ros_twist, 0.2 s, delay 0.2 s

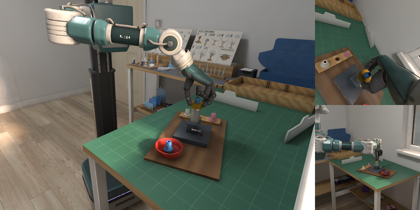R 632 103 942, 0 1 -100, 53 85 1, 34, tips 14 22 124, 24 71 125, 6 71 125, -10 40 60, -21 40 55. Camera 1063 -342 1179, -77 51 -39, 54 84 4

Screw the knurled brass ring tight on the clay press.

twist: {linear: {x: 0.003, y: 0.000, z: -0.004}, angular: {x: -0.02, y: 0.01, z: -1.63}}
gripper: {position: 0.019}
thumb: {thumb_x: 0.000, thumb_y: 0.000, thumb_z: 0.000}
index: {index_x: 0.000, index_y: 0.000, index_z: 0.000}
middle: {middle_x: 0.000, middle_y: 0.000, middle_z: 0.000}
ring: {ring_x: 0.000, ring_y: 0.000, ring_z: 0.000}
little: {little_x: 0.000, little_y: 0.000, little_z: 0.000}
